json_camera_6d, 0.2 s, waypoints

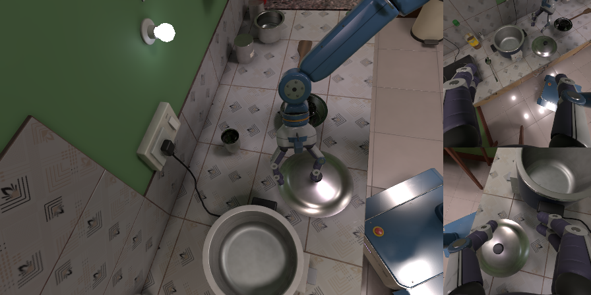R 194 75 680, 13 91 40, -98 7 17, 65, tips 0 -42 146, 12 40 147, -12 40 147. L 352 257 192, -37 1 93, 74 -60 30, 126, tips 0 75 145, 12 -74 147, -12 -74 147. Camera 871, -18 -48 -86
{"right": {"position": [0.194, 0.075, 0.680], "rotation": [-0.127, 0.419, -0.899, -0.983, 0.068, 0.170], "gripper": 0.065, "thumb": [0.000, -0.042, 0.146], "index": [0.012, 0.040, 0.147], "middle": [-0.012, 0.040, 0.147]}, "left": {"position": [0.352, 0.257, 0.192], "rotation": [-0.557, -0.801, -0.220, 0.741, -0.599, 0.303], "gripper": 0.126, "thumb": [0.000, 0.075, 0.145], "index": [0.012, -0.074, 0.147], "middle": [-0.012, -0.074, 0.147]}}

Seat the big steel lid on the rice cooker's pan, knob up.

{"right": {"position": [0.246, 0.036, 0.753], "rotation": [-0.051, 0.422, -0.905, -0.978, 0.161, 0.130], "gripper": 0.066, "thumb": [0.000, -0.042, 0.146], "index": [0.012, 0.041, 0.147], "middle": [-0.012, 0.040, 0.147]}, "left": {"position": [0.352, 0.257, 0.191], "rotation": [-0.558, -0.800, -0.220, 0.740, -0.600, 0.305], "gripper": 0.126, "thumb": [0.000, 0.075, 0.145], "index": [0.012, -0.074, 0.147], "middle": [-0.012, -0.074, 0.147]}}
